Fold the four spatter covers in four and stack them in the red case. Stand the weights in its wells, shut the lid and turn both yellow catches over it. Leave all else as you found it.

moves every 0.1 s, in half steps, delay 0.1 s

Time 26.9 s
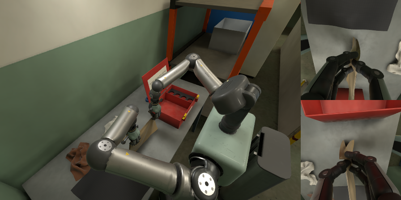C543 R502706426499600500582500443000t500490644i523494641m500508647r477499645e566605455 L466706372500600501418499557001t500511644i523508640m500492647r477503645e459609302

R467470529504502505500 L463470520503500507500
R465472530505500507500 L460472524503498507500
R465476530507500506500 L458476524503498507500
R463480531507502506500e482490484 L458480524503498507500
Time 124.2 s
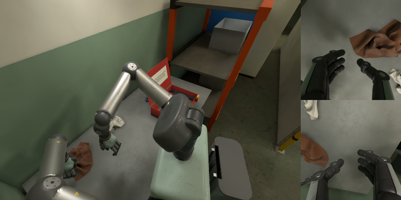C543 R436699353501600500597499475035t500473645i523525646m500525647r477525646e473597410 L380718329500600500481500598030t500525645i523477647m500477647r477477647e426616275

L473524507501526502500e498546531
L479520507501522502500e502536530
L486514502500516500500e503524523
L494506501500508500500e503516516
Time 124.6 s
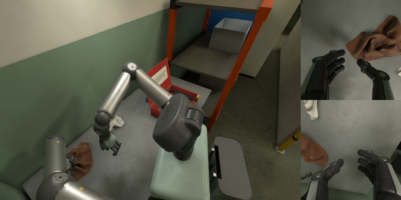C543 R436699353501600500597499475035t500473645i523525646m500525647r477525646e474597410 L375723331500600500498500600030t500525645i523477647m500477647r477477647e426623280

Le501510508
hold
hold
hold
hold
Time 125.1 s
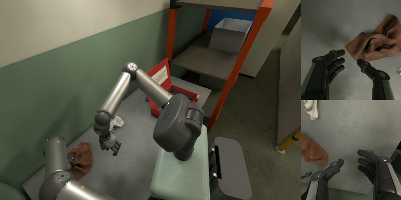C543 R436699353501600500597499475035t500473645i523525646m500525647r477525646e474597410 L375723331500600500499500600030t500525645i523477647m500477647r477477647e426624281

L504498498
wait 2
L503506497500502500500
L501516497500504500500e498522505
L500528500498506501500e497540512
L500536500498506501500e498540516
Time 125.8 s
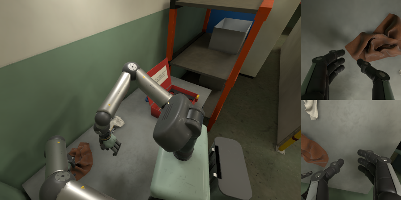C543 R436699353501600500597499475035t500473645i523525646m500525647r477525646e473597410 L375725331500600500501500600030t500525645i523477647m500477647r477477647e426628281

L500542500500508500500
L500544500500508500500
L500542500e506548519
L502542499
